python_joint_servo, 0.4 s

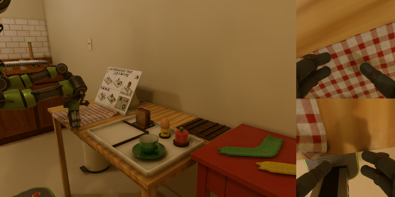R joints 5 -17 114 40 -100 98, 332 -173 786, -11 0 -99, -7 -100 1, 43, tips 0 -30 146, 12 32 148, -12 29 146. L joints -6 -4 108 16 -67 155, 492 147 819, 0 0 -100, 87 -49 1, 42, tips 0 30 146, 12 -29 147, -12 -29 147. Torso joints 633. Base. Camera -33 -1179 1201, 64 72 -27, 74 -67 -2
right.servo_j([0.085, -0.298, 1.989, 0.704, -1.752, 1.704])
right.gripper.move(0.043)
right.move_thumb(0.000, -0.030, 0.146)
right.move_index(0.012, 0.032, 0.148)
right.move_middle(-0.012, 0.029, 0.146)
left.servo_j([-0.108, -0.077, 1.887, 0.282, -1.162, 2.711])
left.gripper.move(0.042)
left.move_thumb(0.000, 0.030, 0.146)
left.move_index(0.012, -0.029, 0.147)
left.move_middle(-0.012, -0.029, 0.147)
torso.move(0.633)
base.move(0.000, 0.000, 0.000)

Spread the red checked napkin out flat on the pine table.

right.servo_j([-0.117, -0.336, 2.086, 0.553, -1.612, 1.856])
right.gripper.move(0.042)
right.move_index(0.012, 0.030, 0.147)
left.move_index(0.012, -0.030, 0.147)
